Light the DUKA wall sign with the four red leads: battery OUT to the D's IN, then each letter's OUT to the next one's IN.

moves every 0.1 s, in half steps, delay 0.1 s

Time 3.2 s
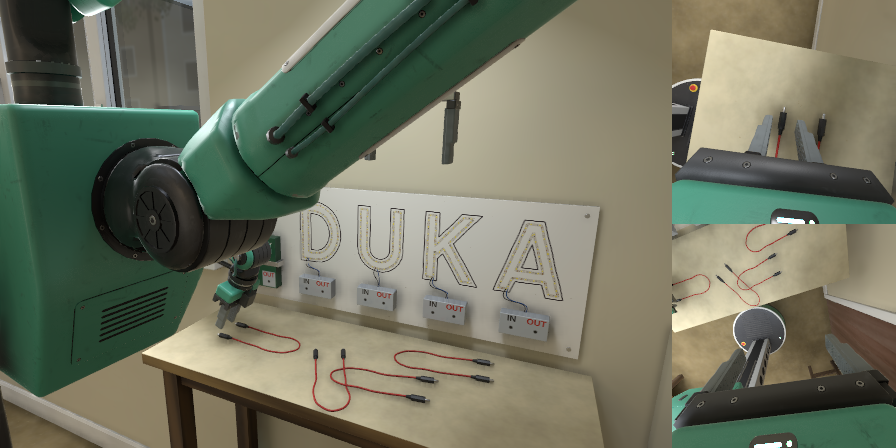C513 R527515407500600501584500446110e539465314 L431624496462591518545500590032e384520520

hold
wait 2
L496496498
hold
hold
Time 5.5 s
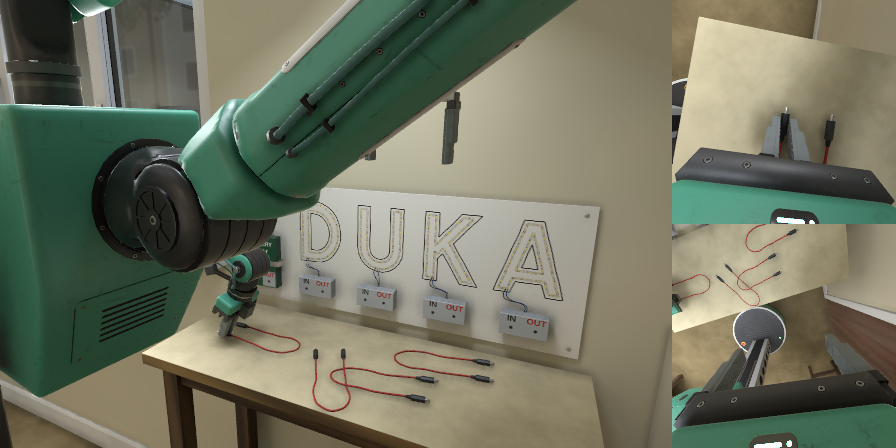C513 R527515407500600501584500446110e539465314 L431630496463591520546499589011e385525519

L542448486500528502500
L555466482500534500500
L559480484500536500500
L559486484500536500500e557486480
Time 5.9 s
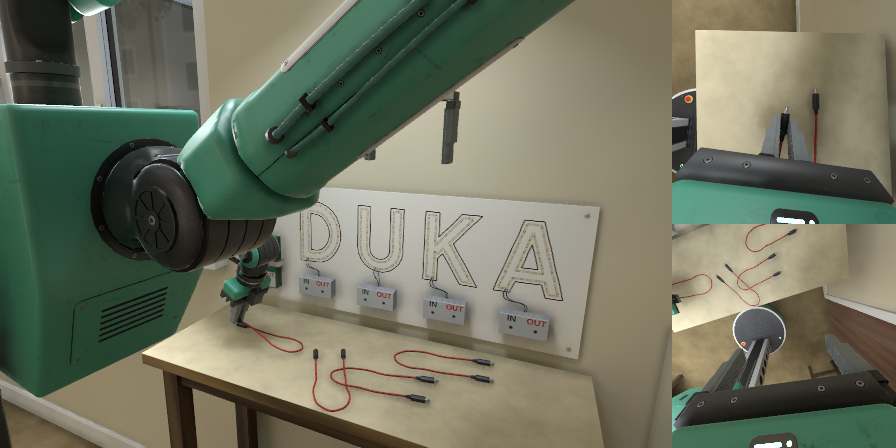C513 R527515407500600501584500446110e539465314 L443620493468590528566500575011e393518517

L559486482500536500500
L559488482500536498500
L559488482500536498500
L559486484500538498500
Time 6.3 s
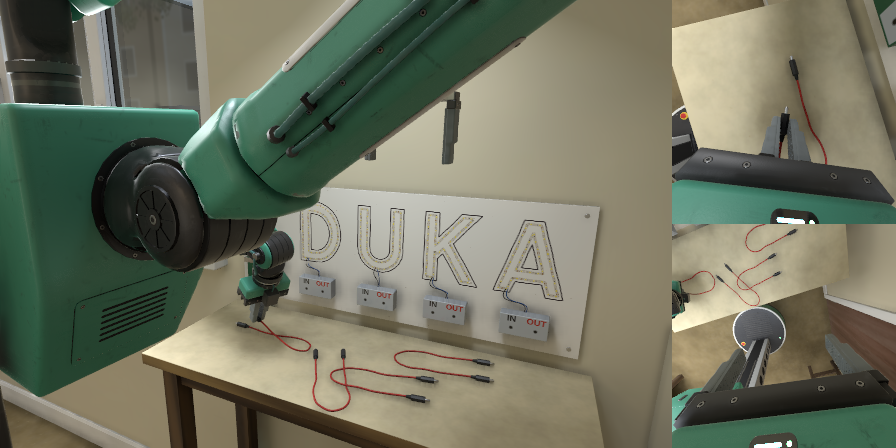C513 R527515407500600501584500446110e539465314 L455618490476591535582500557011e402516514

L555486484500536500500
L548488490500536500500
L536488499500536498500
L520488511500536498500
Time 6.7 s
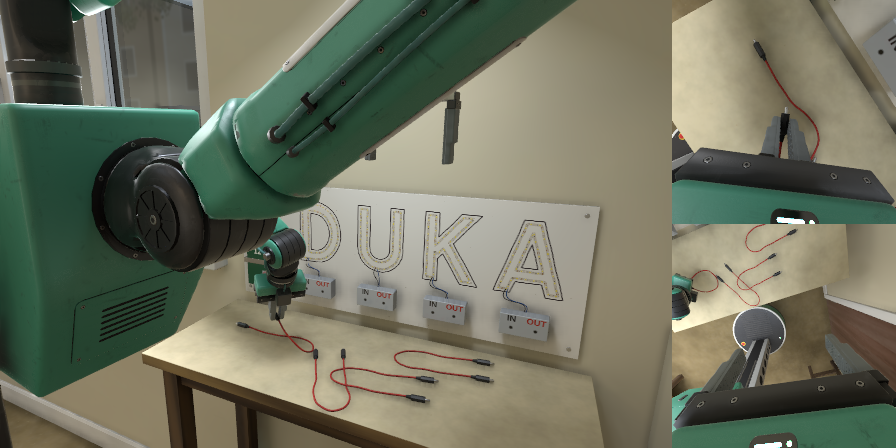C513 R527515407500600501584500446110e539465314 L468615487488590541596500529011e410513509

L505490522500536500500
L491490534500536500500
L478492543498536500500
L462492553498536500500
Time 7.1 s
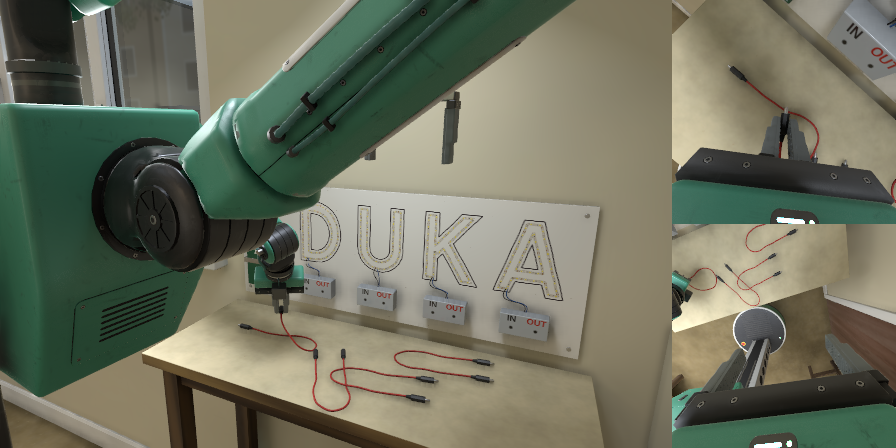C513 R527515407500600501584500446110e539465314 L467613494499591542600500501011e403509513

L452492562500536498500e407488533
L443492570500536498500e385506536
L439494574500536500500e369522535
L441494574500534500500e371532525
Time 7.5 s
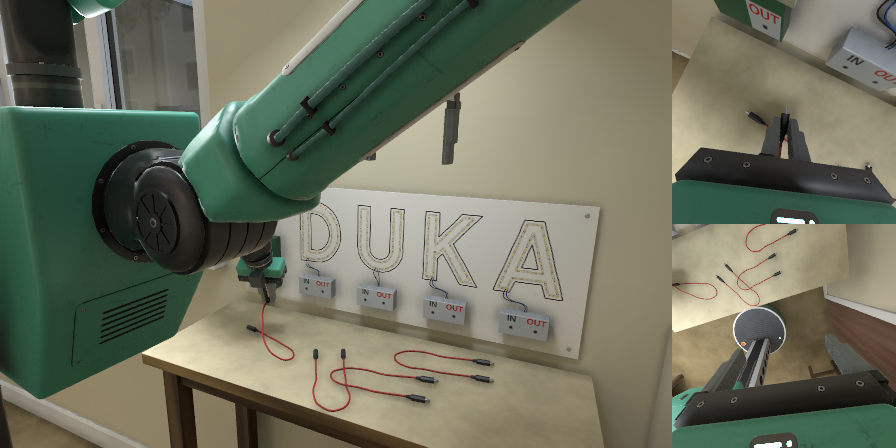C513 R527515407500600501584500446110e539465314 L457612507510591541597500477011e386508518

L451496570500530500500e386528514
L470498565502522500500
L492500556502514500500
L508502546
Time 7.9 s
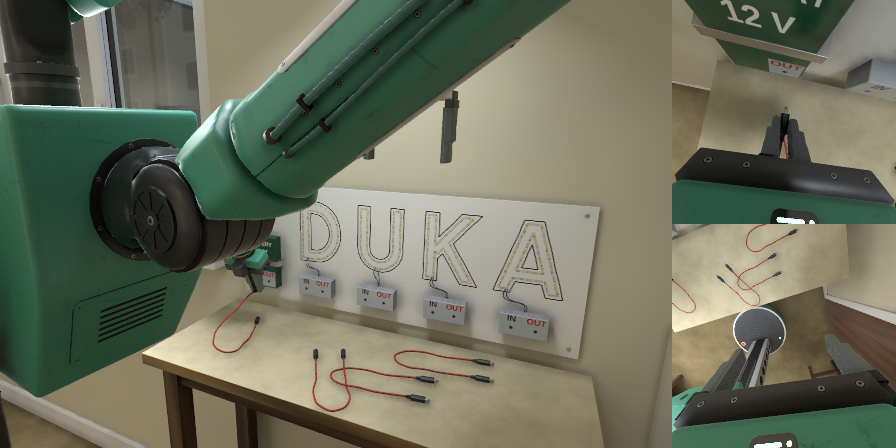C513 R527514407500600501584500446110e539465314 L448611522518591538591500458011e362512522

L511502538500502500500
L509500520
hold
hold
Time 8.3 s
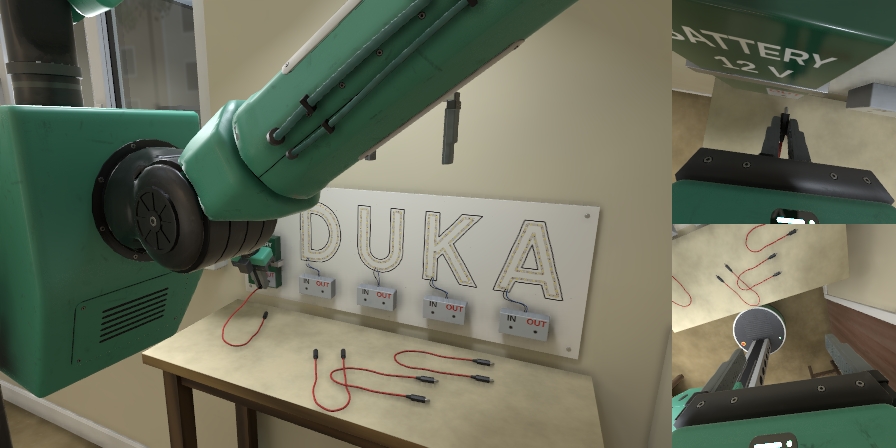C513 R527515407500600501584500446110e539465314 L451612529519591538590500456011e362513522

hold
L496498506
L496500512
L496500512
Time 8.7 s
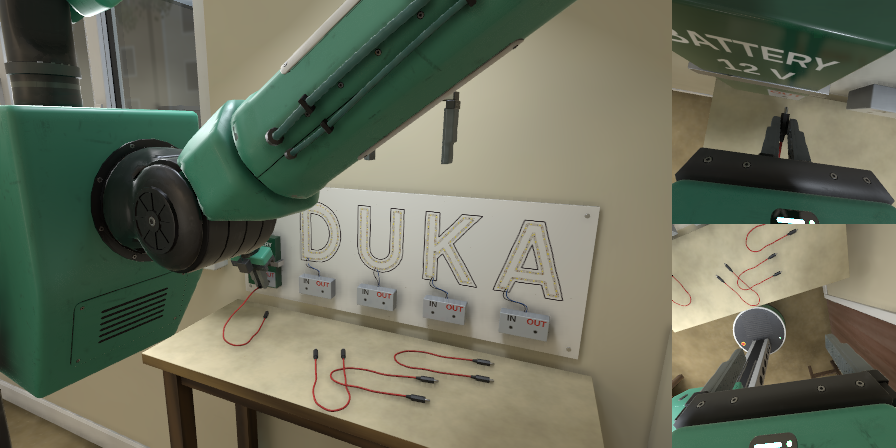C513 R527514407500600501584500446110e539465314 L450612530519591538590500456011e362513522

L496500510500502500500
L496498510
L500498508
L504498510
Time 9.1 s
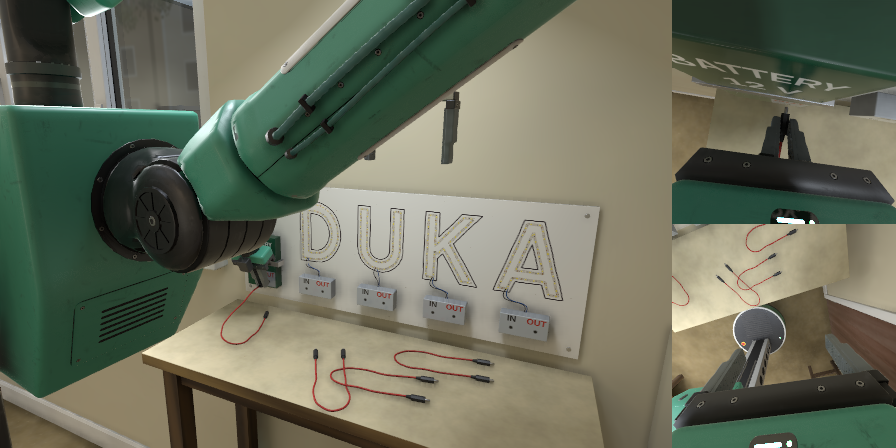C513 R527514407500600501584500446110e539465314 L450612533519591538590500456011e361513522

L506498512
L507498518
L509498520
L509498522
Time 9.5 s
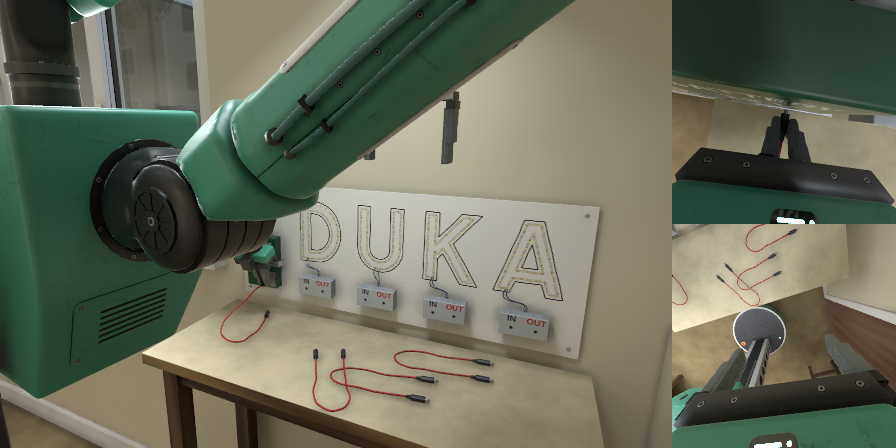C513 R527514407500600501584500446110e539465314 L451612534518591537590500455011e362513522

L509498522
hold
hold
L502498510
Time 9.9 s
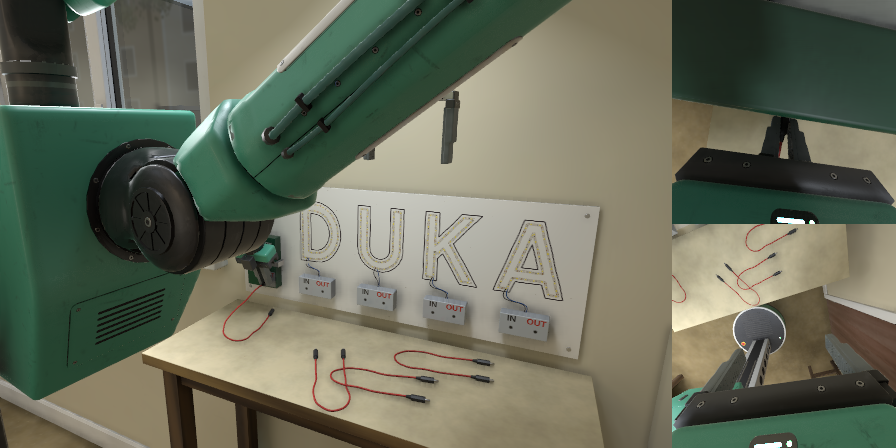C513 R527514406500600501584500446110e539465314 L452612535518591536590500455011e363513522

L500498504
L498496502
hold
L500496502
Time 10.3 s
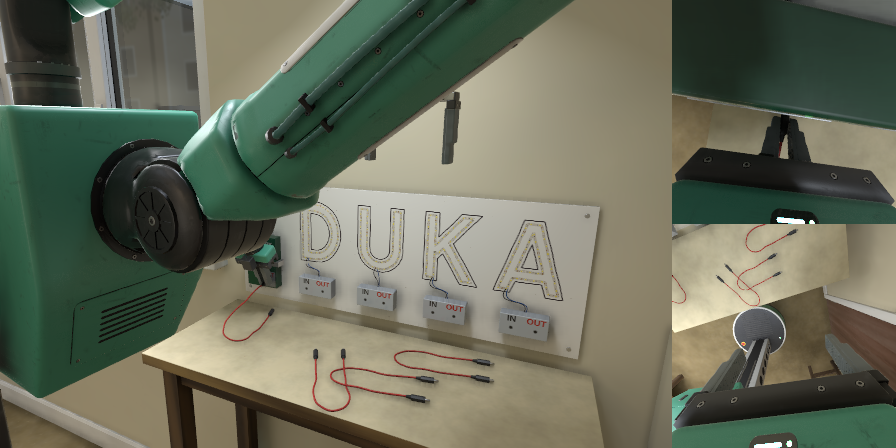C513 R527515407500600501584500446110e539465314 L452612535519591537589500455011e362513522

hold
hold
L498496500
L498496498
hold
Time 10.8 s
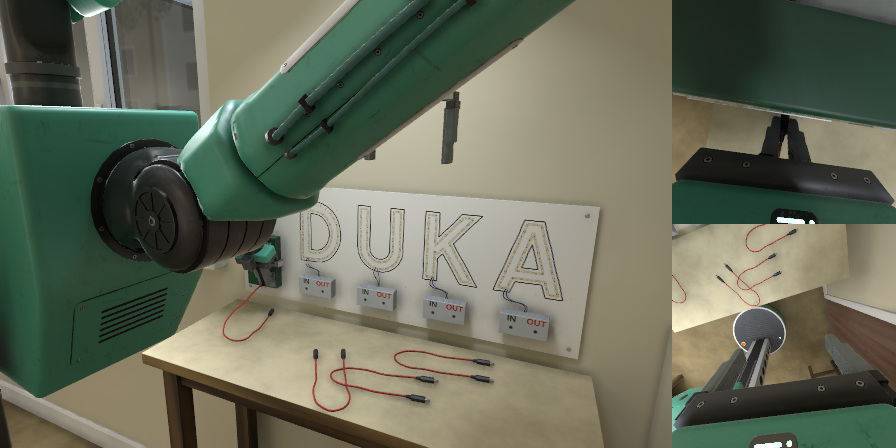C513 R527514407500600501584500446110e539465314 L452612535519591537589500455011e362513522

hold
hold
L498496498500500500515
hold
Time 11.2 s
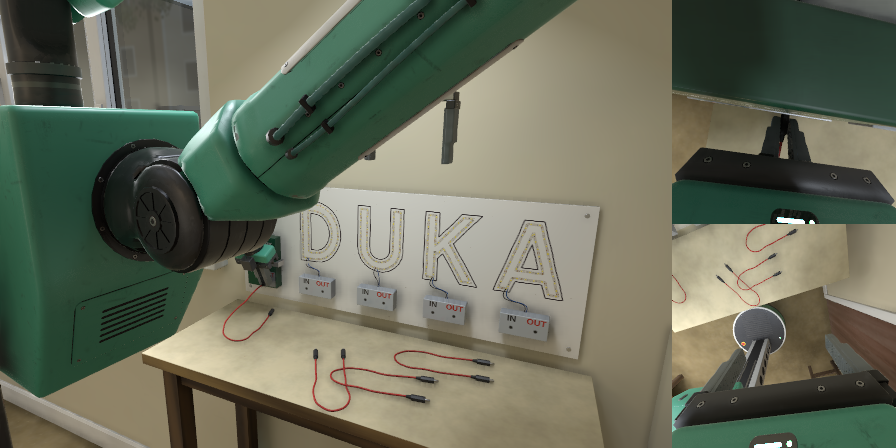C513 R527514407500600501584500446110e539465314 L452612535519591538590500455011e362513522

hold
hold
L496496496
L491480484
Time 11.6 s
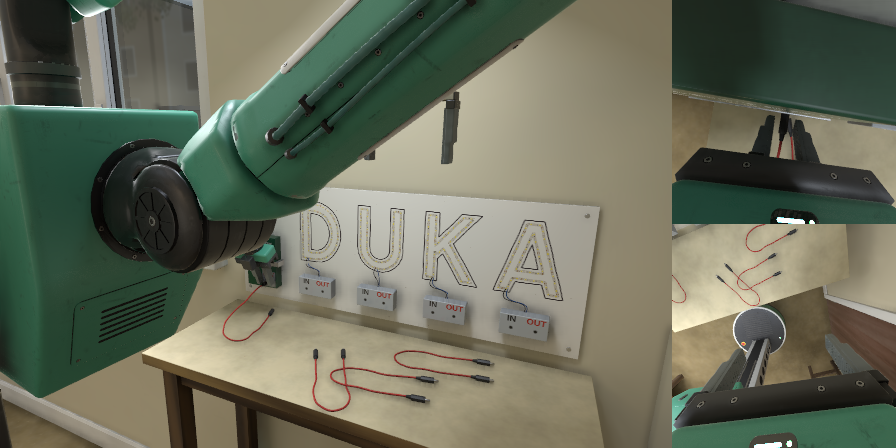C513 R527514407500600501584500446110e539465314 L452612535519591538590500455026e362513522

L485462469502498498506
L486460450508488496500e498478498
L494472436514480493500
L502490436520476493500
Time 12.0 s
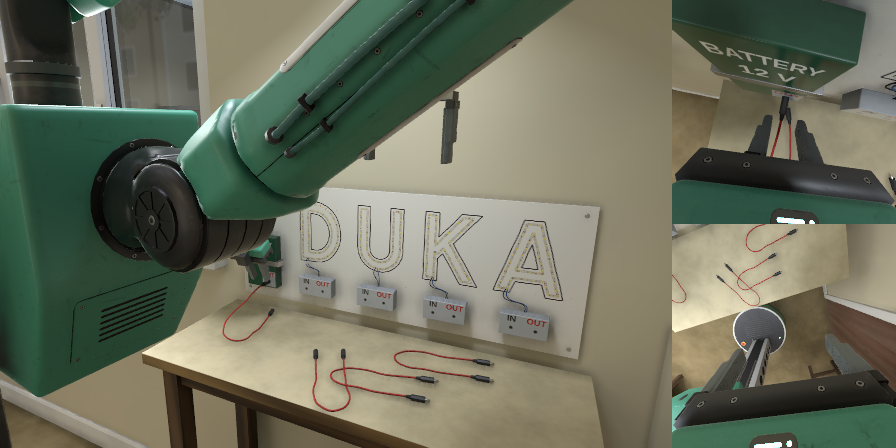C513 R527514407500600501584500446110e539465314 L449605527518589542592499461032e360509521

L506508442522474493500
L508524456520474495500
L509542470520474495500
L508560502514482497500
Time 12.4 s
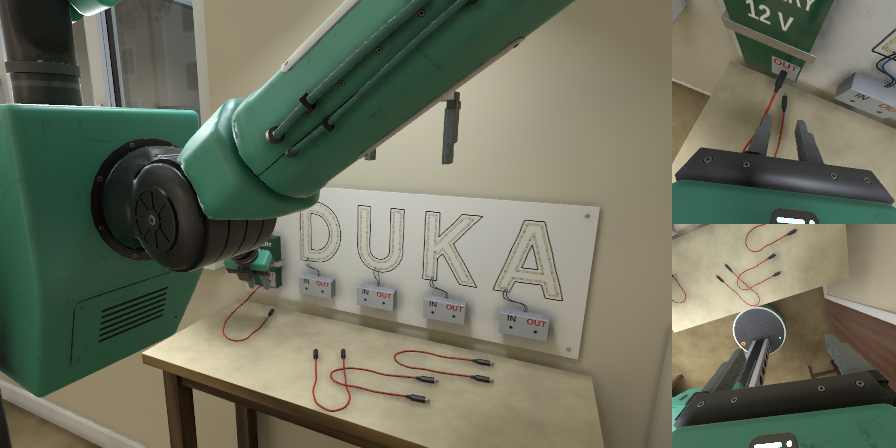C513 R527515407500600501584500446110e539465314 L451608516512580558598500479032e372514521

L505568532
L503558538
L501542528
L499520514
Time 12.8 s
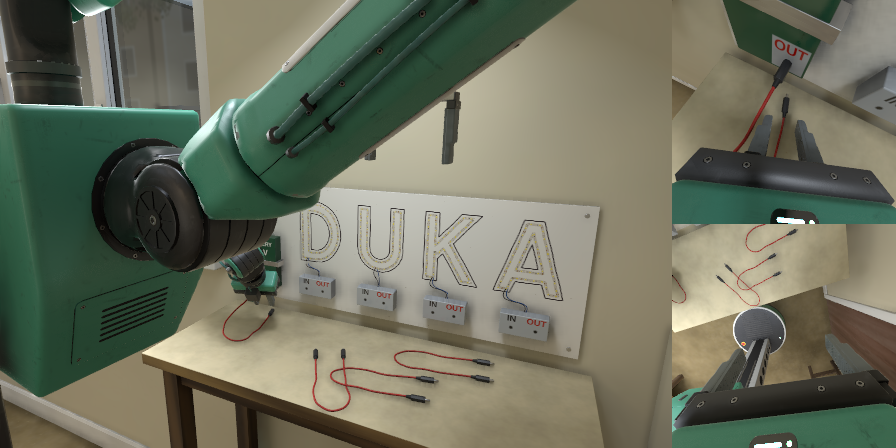C513 R527515407500600501584500446110e539465314 L453622521509578562599500485032e379525521

hold
hold
L498498498
L498502502
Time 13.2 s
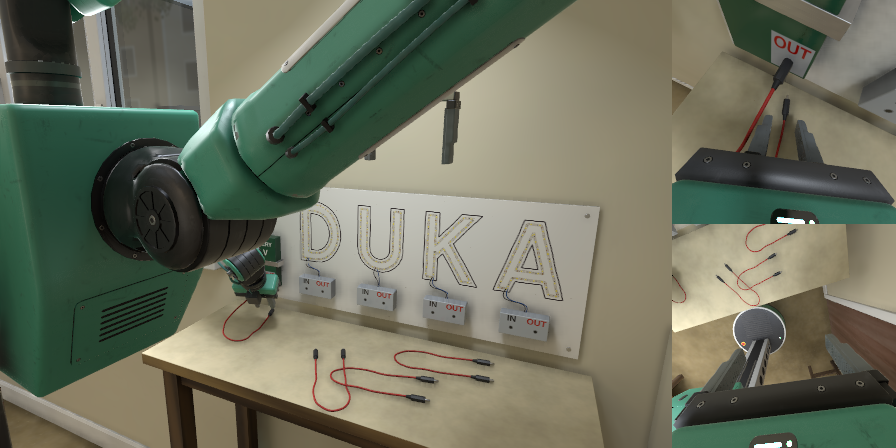C513 R527515407500600501584500446110e539465314 L453623522510578562599500484032e379526521

L502514512
L507526524
L507530528
L503526528
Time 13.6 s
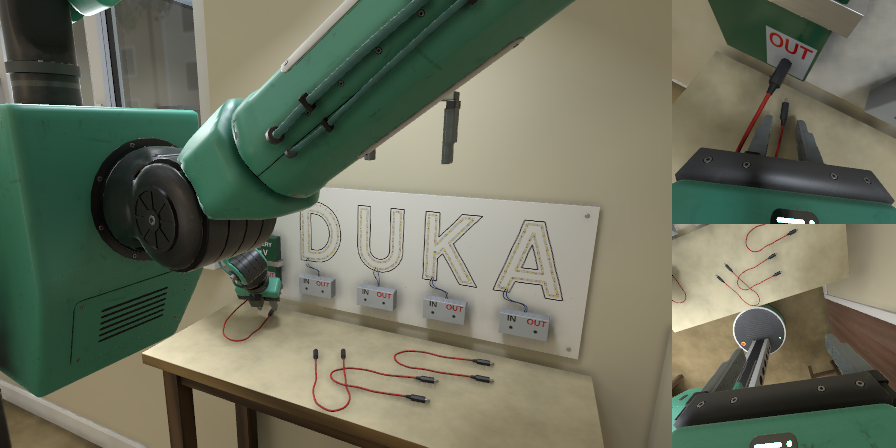C513 R527515407500600501584500446110e539465314 L455628527509578562599500485032e380529520

L501522524
L501518520500498498500
L500510512
L498502504
